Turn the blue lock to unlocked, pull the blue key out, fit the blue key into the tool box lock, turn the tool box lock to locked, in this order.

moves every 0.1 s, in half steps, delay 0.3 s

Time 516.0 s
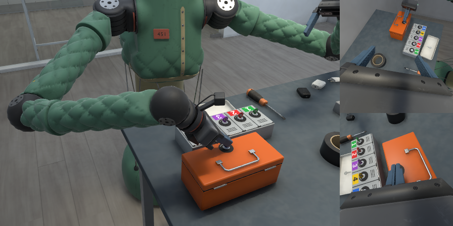C534 R537618399571566525533500406001e389620438 L610565455450565443441523578110e684616565

hold
hold
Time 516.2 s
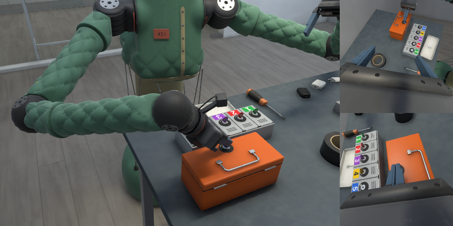C534 R537618399568566531541500409001e392620437 L610565455450565443441523578110e684615565

R498496501500500500540
R498496501500500500540
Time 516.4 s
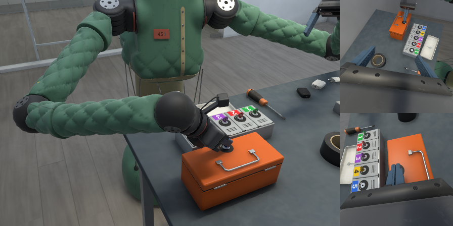C534 R537618399566566534546500411001e393620436 L610565455450565443441523578110e684615565

R497494500500500500540
R496492501500500500540
R496494501500500500540
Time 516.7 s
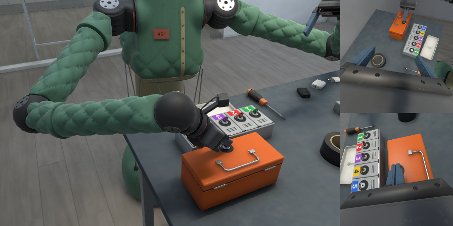C534 R537618399566567534546500411001e394620436 L610565455450565443441523578110e684615565

R494492499500500500529
R488480496
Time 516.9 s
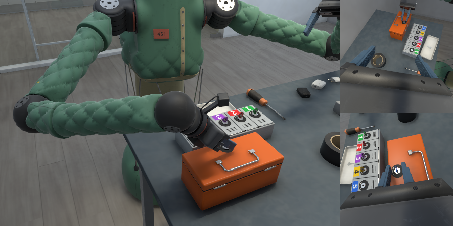C534 R537618399566567534546500411039e394620436 L610565455450565443441523578110e684615565

R479466495
R469446495
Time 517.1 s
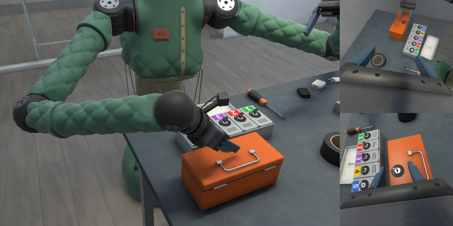C534 R536618399566567534546500411069e394620436 L610565455450565443441523578110e684616565

R462430495
R454418501
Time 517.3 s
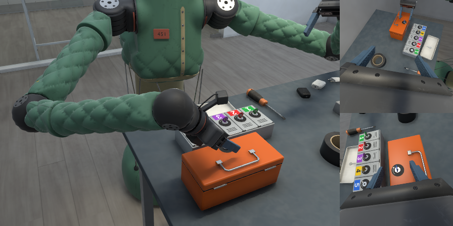C534 R535615398566567534546500411070e393619436 L610565455450565443441523578110e684616565

R451420508
R457434511
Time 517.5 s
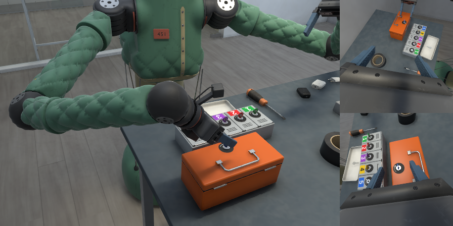C534 R532609397566567534546500411070e392617436 L610565455450565443441523578110e684616565

R469452512
R483472510
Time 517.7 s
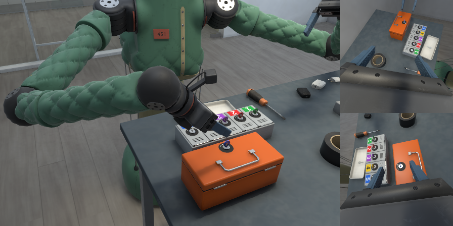C534 R527601397566567534546500411070e389613436 L610565455450565443441523578110e684615565

hold
hold
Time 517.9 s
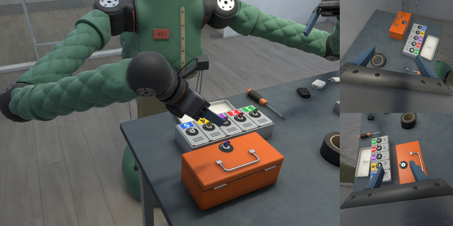C534 R523595398566567534546500411070e386609436 L610565455450565443441523578110e684616565

hold
hold
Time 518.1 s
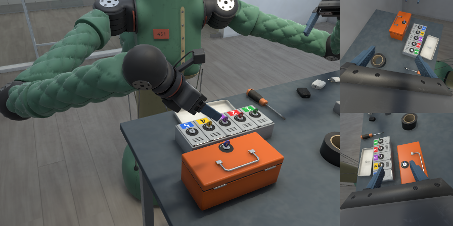C534 R522592399566567534546500411070e385608436 L610565455450565443441523578110e684616565

hold
hold
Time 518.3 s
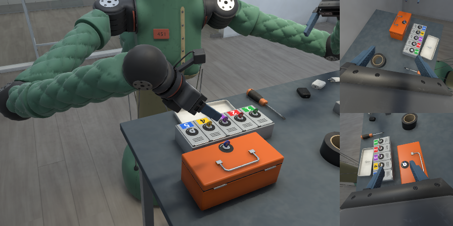C534 R522593399566567534546500411070e385608436 L610565455450565443441523578110e684616565

hold
hold
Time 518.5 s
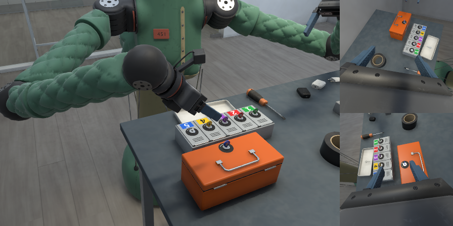C534 R522593399566567534546500411070e385608436 L610565455450565443441523578110e684616565

hold
hold
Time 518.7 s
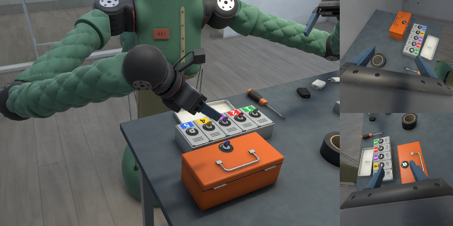C534 R522593399566567534546500411070e385608436 L610565455450565443441523578110e684616565

hold
hold
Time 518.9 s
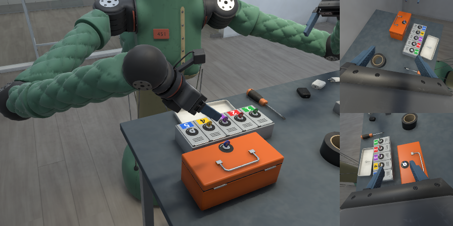C534 R522593399566567534546500411070e385608436 L610565455450565443441523578110e684616565

done
